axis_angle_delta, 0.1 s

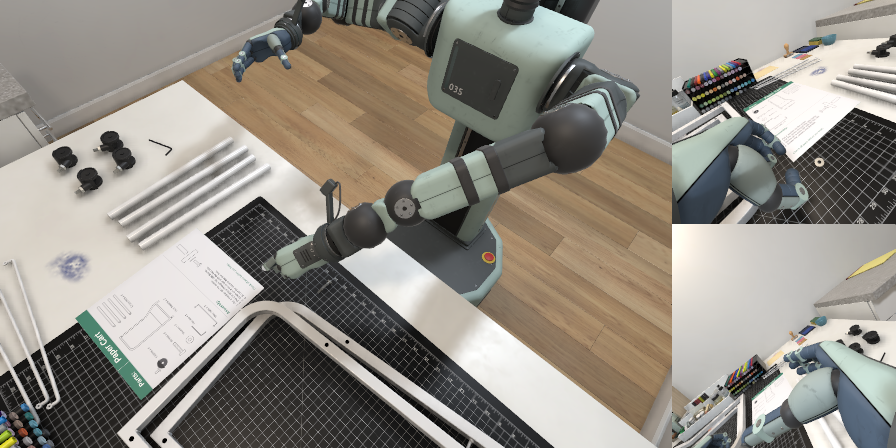R 442 -306 260, 64 76 -7, 76 -65 -5, 81, tips 13 -10 103, 18 89 104, 3 90 105, -11 90 102. L 638 -38 81, -9 -50 -86, -98 19 0, 12, tips 14 -21 90, 15 -55 90, 5 -36 62, -9 -34 54. Camera 857 284 724, -43 -39 -81, -70 72 3

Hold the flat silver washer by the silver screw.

right position: 0.0 0.0 0.0; rotation: -0.55 -0.75 0.36 0.1
left position: 1.1 -2.1 -1.9; rotation: 0.63 -0.24 -0.74 3.4; gripper: 1.5; thumb: 0.0 0.1 0.1; index: -0.1 -0.4 0.2; middle: 0.0 -0.1 0.1; ring: 0.0 0.0 0.1
